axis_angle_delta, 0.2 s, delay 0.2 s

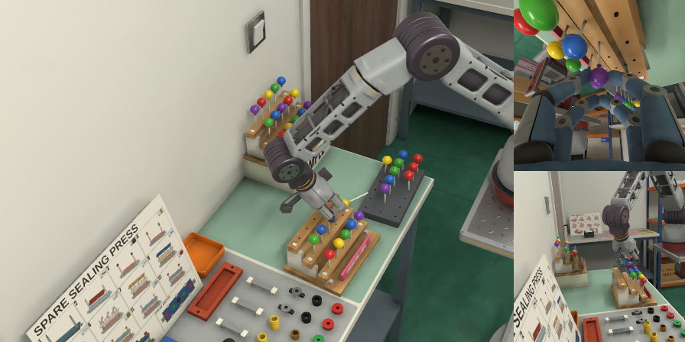R 641 313 158, -29 -42 -86, 84 -55 -2, 20, tips 19 -18 146, 18 18 146, -18 5 146, -18 -6 146. Base. Camera 158 1352 1350, 41 -61 -68, -86 -51 -7

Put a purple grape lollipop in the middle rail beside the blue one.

position: -0.2 0.4 -0.8; rotation: -0.72 -0.68 -0.16 3.3; gripper: 2.0; thumb: 0.0 -0.1 0.0; index: 0.0 0.1 0.0; middle: 0.0 0.1 0.0; ring: 0.0 -0.1 0.0
